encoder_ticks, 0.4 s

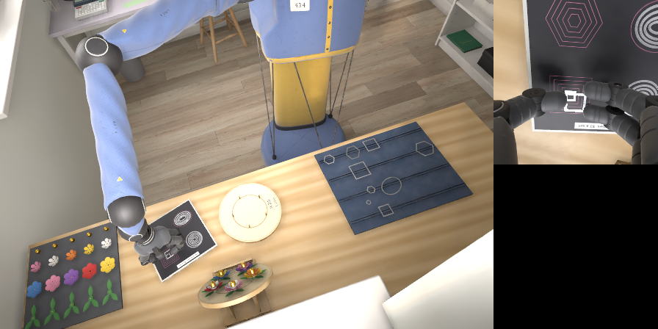R joints 101 50 -126 70 -67 17 -9, 848 -612 807, -3 2 -100, -49 87 3, 18, tips 0 -22 158, 15 18 159, -15 20 160. Torso joints 662. Base. Camera 1193 -225 1848, -53 -7 -84, 7 99 -13
3203,2620,613,2843,1282,2244,1943,18,0,-22,158,15,18,159,-15,20,160,662,0,0,2048

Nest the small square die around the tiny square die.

3188,2620,612,2833,1295,2236,1938,16,0,-21,158,15,19,160,-15,19,160,662,0,0,2048
